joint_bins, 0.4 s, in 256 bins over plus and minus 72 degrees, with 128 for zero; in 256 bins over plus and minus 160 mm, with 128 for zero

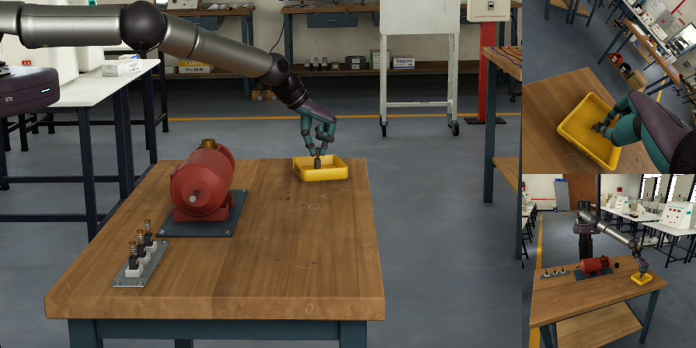R joints -21 91 59 40 96 -35 -151, 642 491 59, 0 0 -100, 76 65 0, 1, tips 15 35 124, 16 56 126, 6 44 66, -10 42 59, -21 41 53. Torso joints 832. Base. Camera 1358 -1442 531, -40 88 -25, 91 40 -3

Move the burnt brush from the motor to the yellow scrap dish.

128 128 128 128 128 128 128 0 128 128 128 128 128 128 128 128 128 128 128 128 128 128 128 128 128 128 128
